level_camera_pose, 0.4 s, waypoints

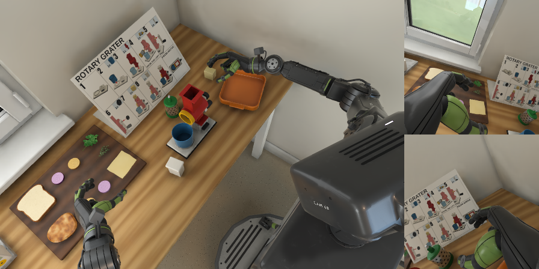R -4 861 718, -86 39 -32, -36 -2 93, 66, tips 15 6 124, 24 87 125, 6 87 125, -10 41 66, -22 39 59. L -304 740 231, 22 58 79, 96 0 -26, 81, tips 15 1 125, 24 -95 125, 6 -95 126, -10 -40 66, -21 -39 59. Base. Camera 1003, -5 88 46, 100 6 0
R499715430414539468464498593066t500500500i500500500m500500500r500500500l500500500 L424685308522558579596500474081t500500500i500500500m500500500r500500500l500500500 B500500500

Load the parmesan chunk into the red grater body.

R500715429414539468464497593066l501500499 L425684308522558579596500474081l499500500 B490496461
